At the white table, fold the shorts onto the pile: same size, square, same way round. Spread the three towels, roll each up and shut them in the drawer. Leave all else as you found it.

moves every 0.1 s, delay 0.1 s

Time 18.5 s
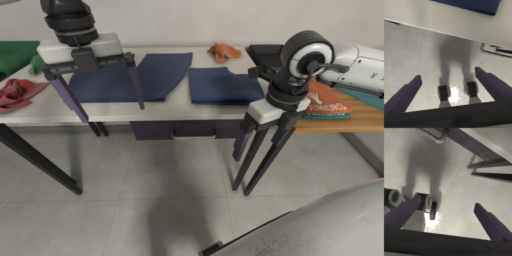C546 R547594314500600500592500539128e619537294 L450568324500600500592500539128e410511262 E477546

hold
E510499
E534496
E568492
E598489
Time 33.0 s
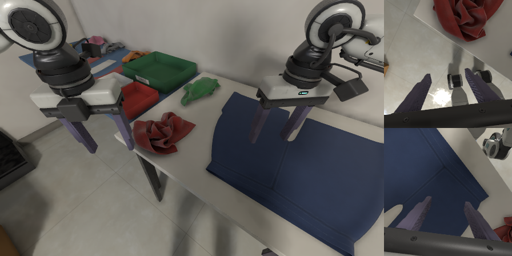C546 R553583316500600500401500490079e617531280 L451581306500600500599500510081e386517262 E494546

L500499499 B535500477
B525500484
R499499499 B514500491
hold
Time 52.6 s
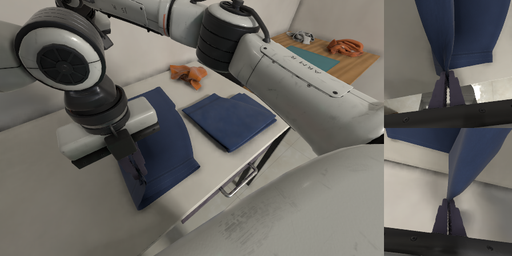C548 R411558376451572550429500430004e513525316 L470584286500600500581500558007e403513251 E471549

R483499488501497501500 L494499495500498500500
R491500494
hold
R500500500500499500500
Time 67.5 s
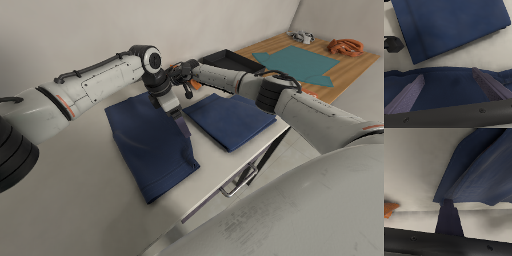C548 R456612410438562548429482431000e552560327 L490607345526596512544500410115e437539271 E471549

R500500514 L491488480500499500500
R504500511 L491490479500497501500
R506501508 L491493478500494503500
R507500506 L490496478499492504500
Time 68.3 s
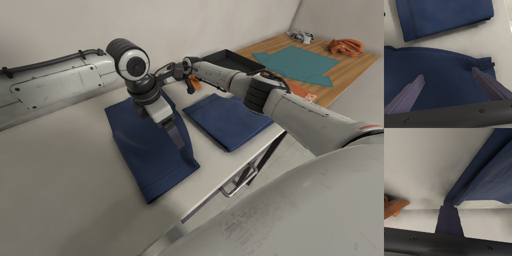C548 R459612418438562548429483432000e545559326 L482599327517597517557504418115e417531264 E471549

R504497502 L490500478500497503481
R504493500 L489500478500498503500
R504489498 L489500479500500502485
R505486497 L490500479500500502500
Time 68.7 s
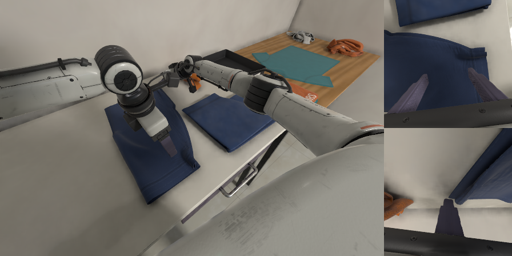C548 R460611419438562548429483432000e546559326 L478599318511598518562507422096e410528260 E471549

R505484497 L490500479500500503494
R504486497 L492500483
R502489497 L494500488500500501500
R501495498 L497501494
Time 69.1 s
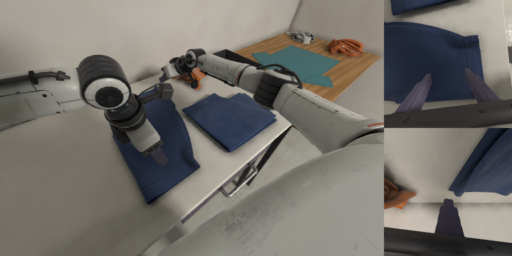C548 R462604417438562548429483432000e552556328 L474599309508598519561510422080e405527257 E471549

R500498499
Le501495500
hold
hold
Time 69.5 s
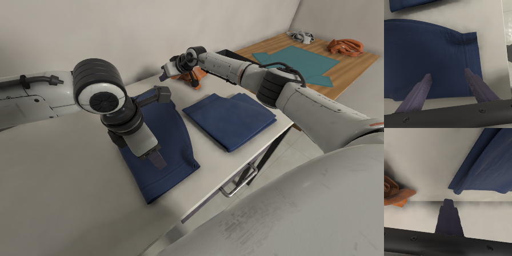C548 R463603417438562548429483432000e553556328 L473599308508598519561510422080e404526256 E471549

R491498493501500498500
R482496486502500496500
R474495480502501495500
R469496476502502494500
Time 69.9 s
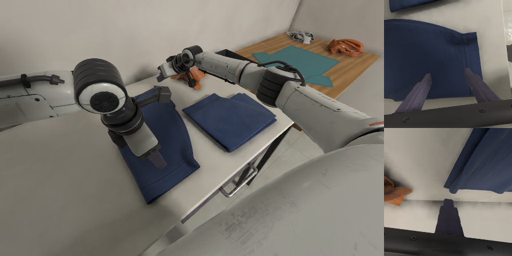C549 R459602414440563549429486431000e553555328 L473599308508598519561510422080e404526256 E471549

R466496474502501493500
R467498474502501493500e475489499
R467499474503501494500
R467500474502501495500
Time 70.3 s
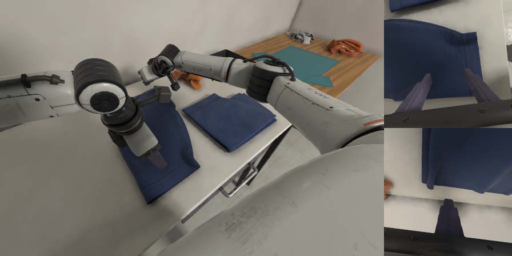C548 R445601403447567552426495433000e544551328 L473599308508598519561510422080e404526256 E471549

R464503472501501497500
R462504471
R461507471
R464510474
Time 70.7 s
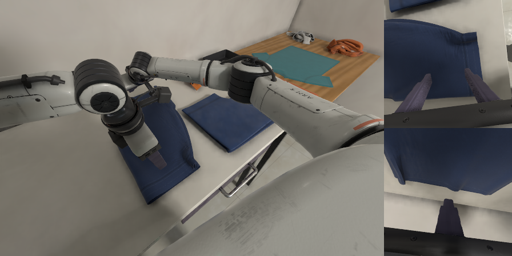C548 R427602390451568555425500433000e528550323 L473600308508598519561510422080e404526256 E471549

R471514479
R479516486
R488519494
R494520499
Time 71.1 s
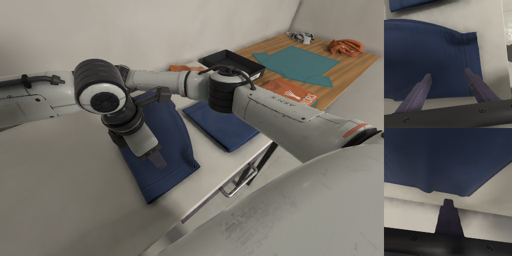C548 R416607382451568555425500433000e519553319 L473600308508598519561510422080e404526256 E471549

R498514500
hold
hold
R506501504
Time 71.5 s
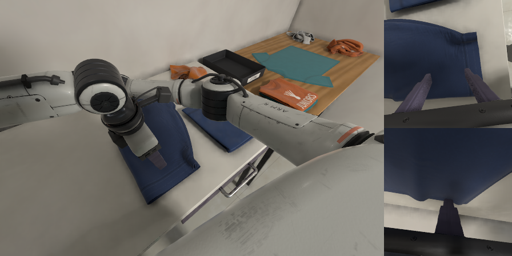C548 R415613382451568555425500433000e517555317 L473600308508598519561510422080e404526256 E471549

R511501509
R516500513
R519500515
R521501516
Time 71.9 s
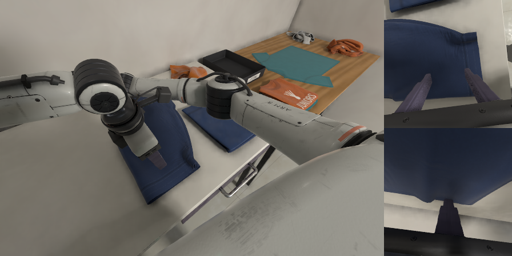C548 R419613385451568555425500433000e520555319 L473600308508598519561510422080e404526256 E471549

R521501516500500499500
R520500516
R520500516
R521500516
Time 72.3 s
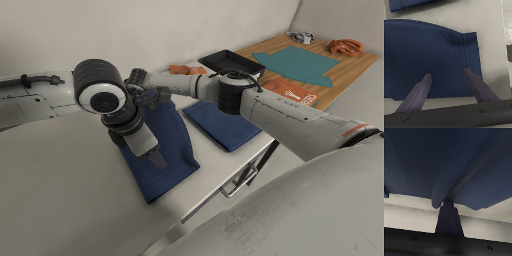C548 R428613392452568555425500433000e527555322 L473600308508598519561510422080e404526256 E471549

R521501516
R521500516499500501500
R521500516499499503500
R521500517499499504500
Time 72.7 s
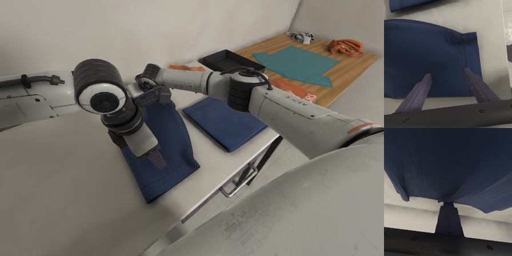C548 R438613400450568554426499433000e536556325 L473600308508598519561510422080e404526256 E471549

R521500518498499505500
R521499518498499505500
R522500517498499505500
R520500516498499505500
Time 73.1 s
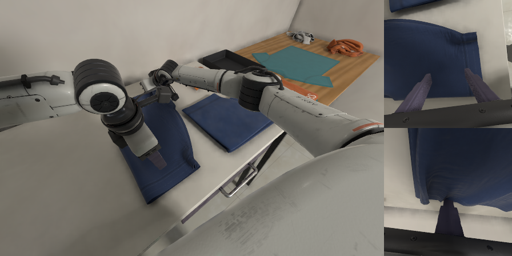C548 R446613406446566552427493432000e542557326 L473600308508598519561510422080e404526256 E471549

R519499516498500505500
R518498515498500505500
R518498513498499504500
R517492511
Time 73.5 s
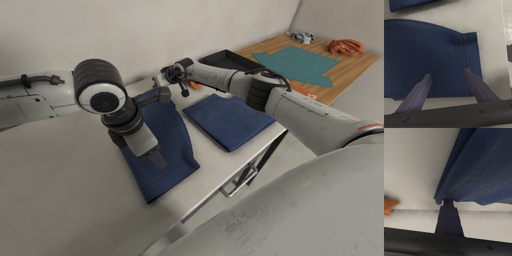C548 R455612413440563549428485432000e546559326 L473600308508598519561510422080e404526256 E471549

R516485508500500501500
R513483505
R510487503
R504494501
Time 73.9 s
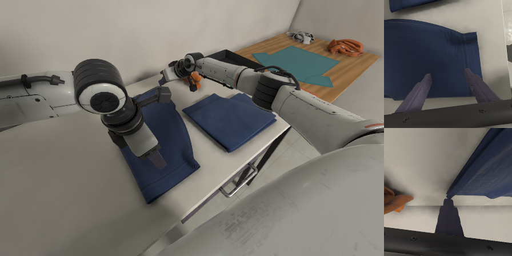C548 R462607417438562548429483432000e551557327 L473600308508598519561510422080e404526256 E471549

R501498500
hold
hold
R502496491497503500510 L499500496500500500497
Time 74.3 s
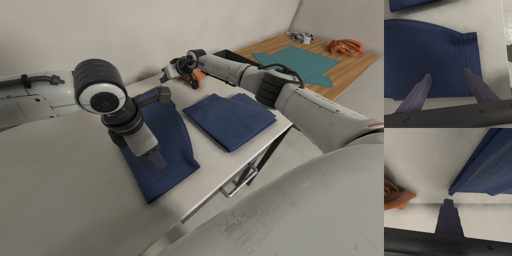C548 R463606417439562548429483432000e553556327 L473600308508598519561510422080e404526256 E471549

R505491480493506500511 L498500492500500501494
R509487471490509500500e526482504 L497500490
R511486466487511500518e526481502 L497501488501500500490
R512487464486512500500e521486501 L497501488
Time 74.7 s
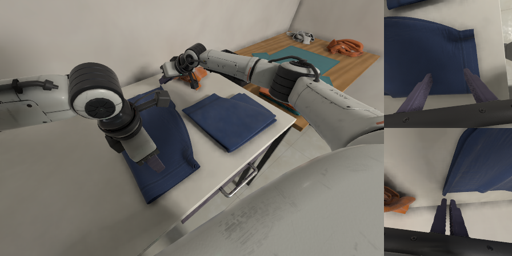C548 R466601406445569547421474444018e563550329 L472600304507598520561511422070e402525254 E471549

R511488463486512500506 L497501488500500500496
R511490462486512500500 L497501488
R511491462486512499507 L497502488500501501496
R511492461486512499500 L498502489
